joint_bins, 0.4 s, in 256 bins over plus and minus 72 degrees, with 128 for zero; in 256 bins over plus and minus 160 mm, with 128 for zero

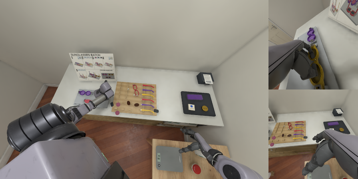R joints 9 31 117 -120 100 -158, 365 -174 1144, -43 37 -82, 90 28 -34, 96, tips 15 -12 123, 26 105 124, 5 106 125, -16 106 122, -40 102 103. L joints -15 25 82 2 -96 143, 202 538 839, 2 2 -100, 80 -60 0, 9, tips 15 -28 109, 22 -60 110, 5 -45 64, -12 -43 57, -28 -40 52. Torso joints 716. Base. Head 46 65. Camera 202 43 1727, 29 30 -91, 71 -70 0

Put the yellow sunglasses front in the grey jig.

128 128 128 128 128 128 255 128 128 128 128 128 128 128 128 128 128 128 128 128 128 128 129 128 126 127 129 128 21 126 133 130 128 124 130 128 128 128 128 128 128 128 128 128 128 128 128 128 128 128
